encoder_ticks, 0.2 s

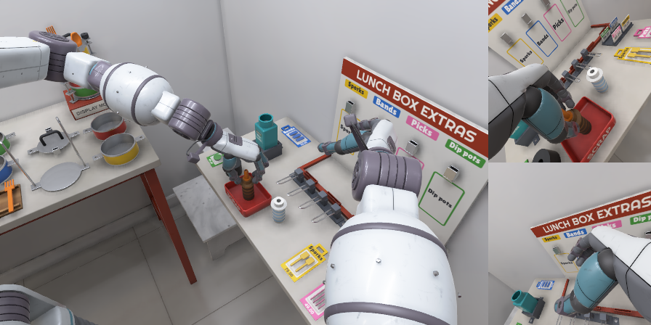R joints 63 35 -65 94 68 -33 62, 737 82 1084, -11 81 -57, 99 14 0, 84, tips 21 6 153, 30 110 155, 6 110 155. L joints 43 64 -65 119 29 -51 49, 555 250 879, 5 2 -100, -95 30 -4, 31, tips 21 -32 153, 30 -83 154, 5 -84 155. Torso joints 569. Base. Camera 348 -366 1576, 23 68 -70, 92 -38 -7
2767,2441,1306,3122,2821,1670,2756,84,21,6,153,30,110,155,6,110,155,2536,2774,1308,3403,2373,1471,2601,31,21,-32,153,30,-83,154,5,-84,155,569,0,0,2048

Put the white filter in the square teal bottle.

2767,2441,1306,3123,2821,1670,2757,84,21,6,153,30,111,155,6,110,155,2556,2790,1314,3422,2414,1467,2574,39,21,-28,153,30,-86,154,5,-88,155,569,0,0,2048
